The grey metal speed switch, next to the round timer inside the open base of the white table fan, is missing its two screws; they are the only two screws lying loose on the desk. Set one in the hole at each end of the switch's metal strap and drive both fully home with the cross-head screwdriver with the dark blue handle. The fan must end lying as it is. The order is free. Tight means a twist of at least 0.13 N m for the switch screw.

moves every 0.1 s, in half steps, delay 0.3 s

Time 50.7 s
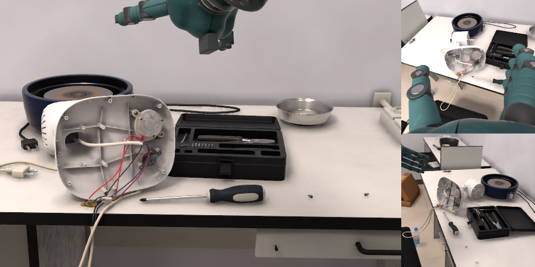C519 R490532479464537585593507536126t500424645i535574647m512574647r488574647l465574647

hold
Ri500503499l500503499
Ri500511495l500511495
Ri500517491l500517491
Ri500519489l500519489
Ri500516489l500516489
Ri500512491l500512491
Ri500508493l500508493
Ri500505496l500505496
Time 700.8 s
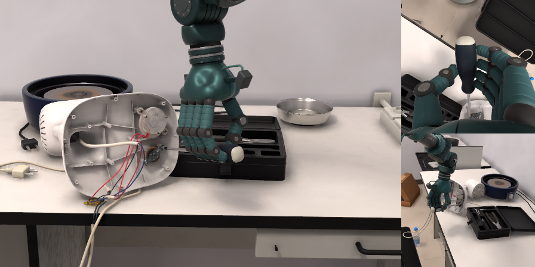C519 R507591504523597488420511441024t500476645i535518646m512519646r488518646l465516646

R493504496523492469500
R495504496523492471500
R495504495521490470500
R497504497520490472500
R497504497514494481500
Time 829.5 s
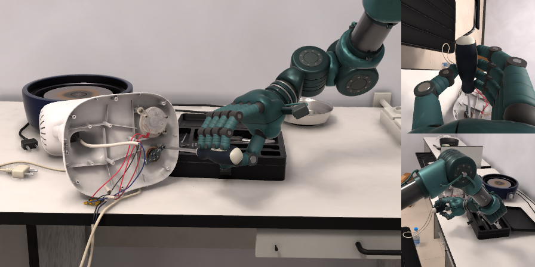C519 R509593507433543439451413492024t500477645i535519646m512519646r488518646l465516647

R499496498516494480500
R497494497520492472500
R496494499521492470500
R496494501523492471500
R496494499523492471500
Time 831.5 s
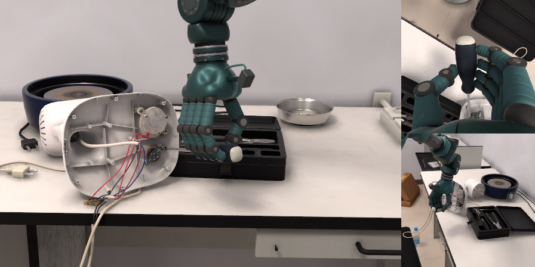C519 R507591506515597482418502443024t500477645i535518646m512519646r488518646l465516647

R493502496521492470500
R493504496521492469500
R495504496521490469500
R495504495523490469500
R497504495520492472500
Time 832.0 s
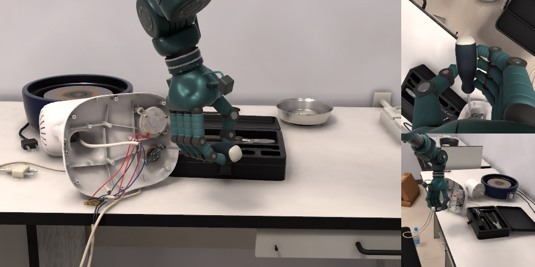C519 R506591505542591503428535440024t500477645i535518646m512519646r488518646l465516647

R497504497514494481500
hold
hold
hold
hold
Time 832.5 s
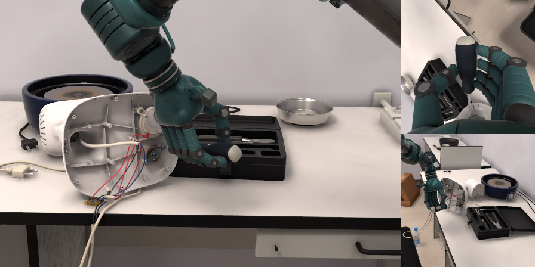C519 R506591505555582516438553441024t500477645i535518646m512519646r488518646l465516647

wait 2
R499500502
R499500504
hold
R499500502
R499500502
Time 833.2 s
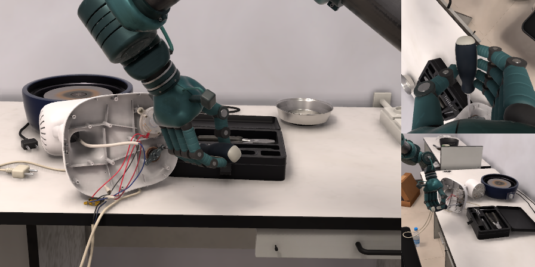C519 R506592505556582516439553441024t500477645i535518646m512519646r488518646l465516647

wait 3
R499500502
hold
R499500502
R499500502
R499500502497502503500
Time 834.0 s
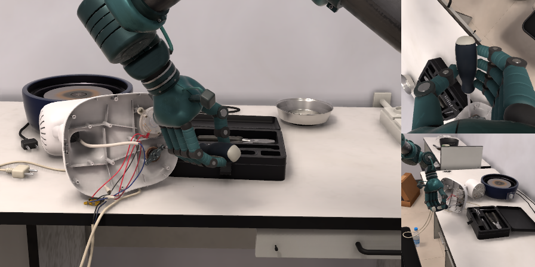C519 R506592506556582516439553441024t500477645i535518646m512519646r488518646l465516647

R499500502495502509500
R501498504492504512500t500527489i500488496m500486495
R501498504490504514500
R501498504490504514500
R501498504489504516500
R501498504488506520500
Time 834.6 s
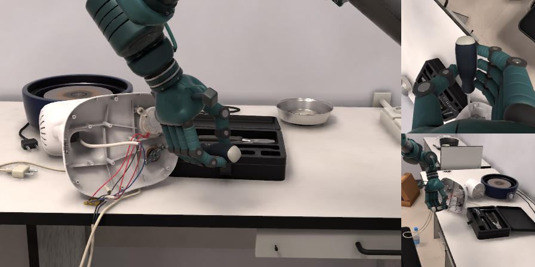C519 R506592506551585511435547441024t500477645i535518646m512519646r488518646l465516647

R501496504486506521500
R501496504484506520500
R501498504484506520500
R503498505486506521500
R503498505485506523500
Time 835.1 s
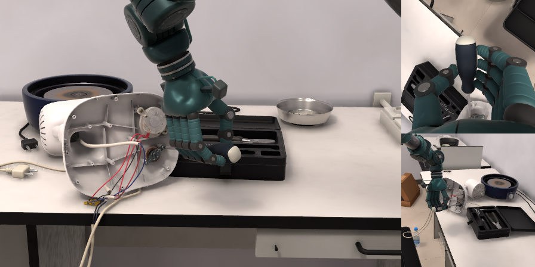C519 R506592506538592500427531439024t500477645i535519646m512519646r488518646l465516647

R503498505485506523500
R503498505486506521500
R503500505484506520500
R503500505483506522500
R503498505485508523500
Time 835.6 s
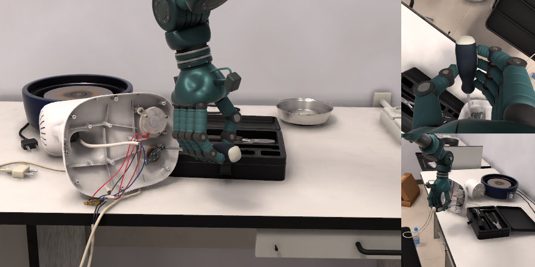C519 R506591506521597487420510441024t500477645i535519646m512519646r488518646l465516647

R503498505486508521500
R503500505486506521500
R503500505484506520500
R503500505483506522500
R503500505485506523500
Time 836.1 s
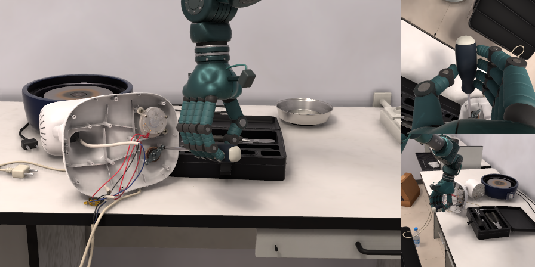C519 R507591507503597474417488445024t500477645i535519646m512519646r488518646l465516647

R503500505486506521500
R503502505486506521500
R503502505485506523500
R503502505483506522500
R503500505484508520500
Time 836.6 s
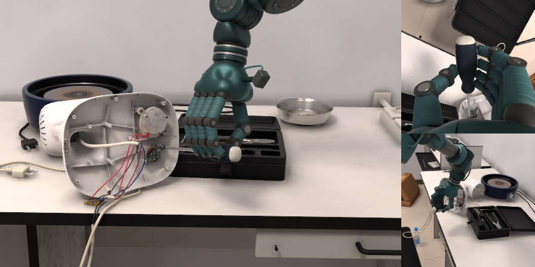C519 R507592507485591462419467452024t500477645i535519646m512519646r488518646l465516647

R501502502486506521500
R501502502486506521500
R503502505484506520500
R503502505483506522500
R503504503485506523500
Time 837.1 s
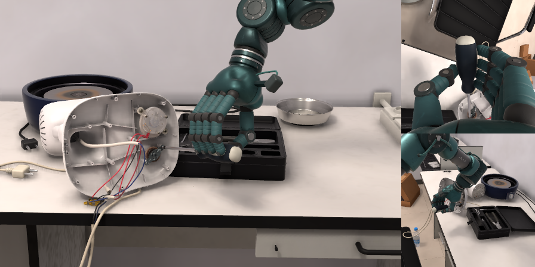C519 R508592507467582453424448462024t500477645i535519646m512519646r488518646l465516647

R501504502486508521500
R501502502484508520500
R503502505485506523500
R503504505486506521500
R501504502486506521500
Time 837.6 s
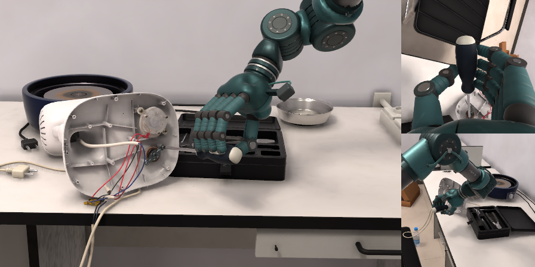C519 R508592507450566445434429475024t500477645i535519646m512519646r488518646l465516647

R499504502484506520500
R501504502484506520500
R501502502486506521500
hold
R499502502496502507500
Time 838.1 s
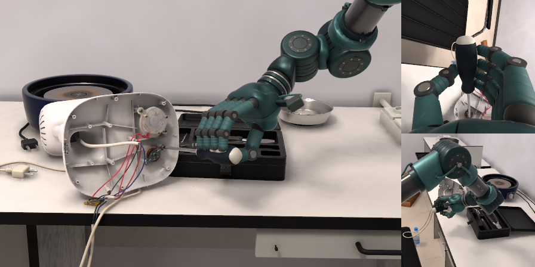C519 R509593508438551440445418486024t500477645i535519646m512519646r488518646l465516647

hold
hold
hold
R500498500
R501498496500500500500
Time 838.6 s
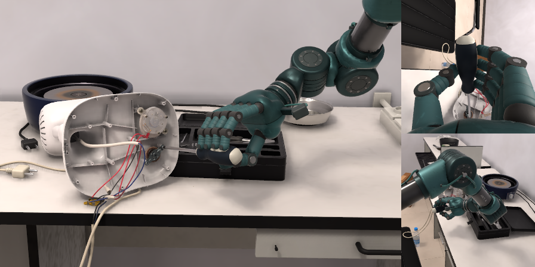C519 R509593508433543439452413492024t500477645i535519646m512519646r488518646l465516647

R502498494
R501498496501500498500
R501498498507496490500
R499496498516494480500
R497494497520492472500
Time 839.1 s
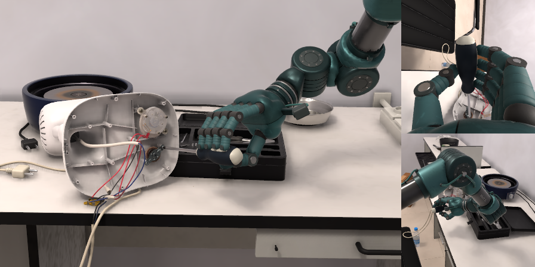C519 R509593507433543440451413492024t500477645i535519646m512519646r488518646l465516647

R496494499521492470500
R496494501521492470500
R496494499523492471500
R496494499523490471500
R495494496520490472500
